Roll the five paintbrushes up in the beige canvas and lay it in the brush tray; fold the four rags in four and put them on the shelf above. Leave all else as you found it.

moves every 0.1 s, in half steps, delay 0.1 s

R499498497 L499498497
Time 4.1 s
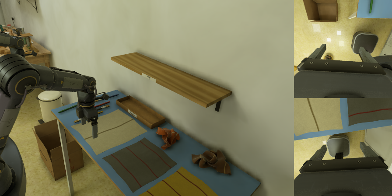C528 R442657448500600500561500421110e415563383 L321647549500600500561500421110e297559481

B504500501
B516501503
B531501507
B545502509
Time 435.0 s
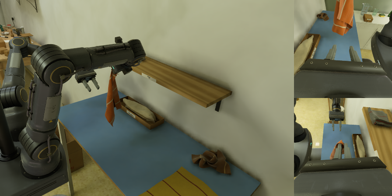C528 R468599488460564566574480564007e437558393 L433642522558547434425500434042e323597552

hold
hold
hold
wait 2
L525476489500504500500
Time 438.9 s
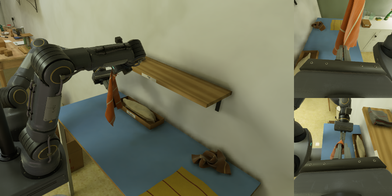C528 R468599488460564566574480564007e437558393 L460634503551547428419500442002e353596553

hold
hold
hold
hold
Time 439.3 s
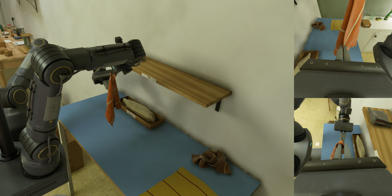C528 R468599488460564566574480564007e437558393 L460634503551547428419500442002e353596553

R500500496 L490472506500496500500
R501500494 L481446513500494500500
R502500492 L478436515502492501500
R504502493 L478438515500490500500
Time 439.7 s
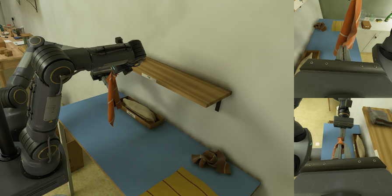C528 R469599487460564566574480564007e437558393 L459629504553547429420500440002e350593552

R505504491 L481442513500490500500
R504502493 L482444511500492500500
R504502493 L483446509e479484488
R504502493 L485448510
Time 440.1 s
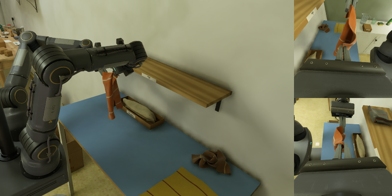C528 R470600486460564566574480564007e437558393 L454615507558547434425500434002e343585547

R502502492 L485452510
R503502490 L486452508
R503502490 L487454507
R505502491 L488456505
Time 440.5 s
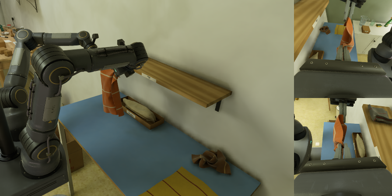C528 R471600484460564566574480564007e437558392 L452606509558547434425500434002e340583545

R504502493 L489458503
R504502493 L491464504
L495476502
R499500497498500499500 L496490500
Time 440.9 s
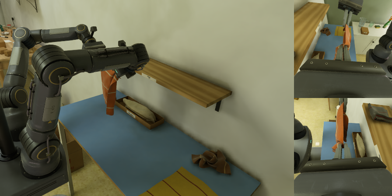C528 R472601483460564566574480564007e437558392 L450597511558547434425500434002e338580543

hold
hold
hold
hold
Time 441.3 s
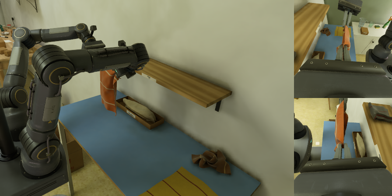C528 R472601483460564565574480564007e437558392 L450596511558547433425500434002e338580542

hold
L497500498
hold
hold
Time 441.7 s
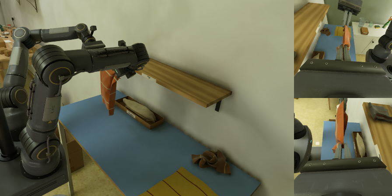C528 R472601483460564565574480564007e437558392 L450597511558547433425500434002e338580542

hold
hold
hold
R499498497500500500504
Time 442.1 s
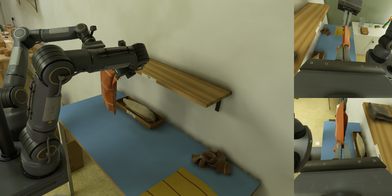C528 R472601483460564565574480564007e437558392 L450597511558547433425500434002e338580542

R500496496500500500514
hold
R500496496500500500525
R503498495
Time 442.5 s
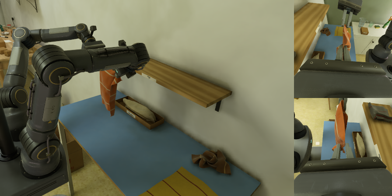C528 R472601483460564565574481564023e437558392 L450597511558547433425500434002e338580542

R505498491500500500505
R511498485
R515498477
R525500468 L499498497
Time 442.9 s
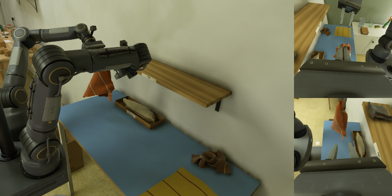C528 R475601481460564565574481564035e437558392 L449597511558547433425500434002e338580542

R528500463503498499505
R528502467
R520504472500500500500
R513508482499500506500
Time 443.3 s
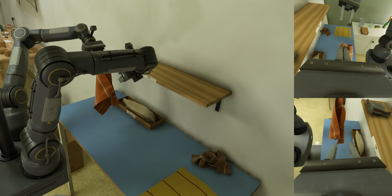C528 R481601474460564566574480565040e438559392 L450597511558547434425500434002e338580542

R506514490500500512500
R503526495502498513500
R501538494502498513500
R501550494502500513500
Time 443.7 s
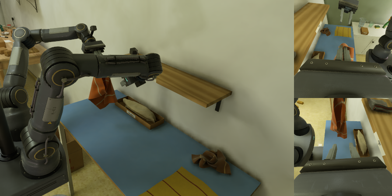C528 R482605472455560566574485565040e441560393 L450597511558547434425500434002e338580542

R500558496502500513500
R502568497502498513500
R502578497501498514500
R499586497501498514500
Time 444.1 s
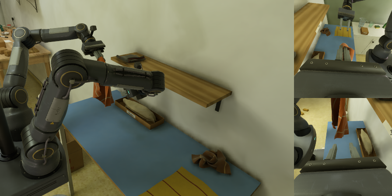C528 R483619471448554566575492566040e447562396 L450597511558547434425500434002e338580542

R497594496502500513503
R499598497502500513500
R499596497500498512500
R498564499
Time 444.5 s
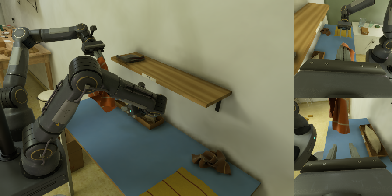C528 R483639471442548566575499566040e457567401 L450596511558547434425500434002e338580542

hold
hold
hold
R498500499
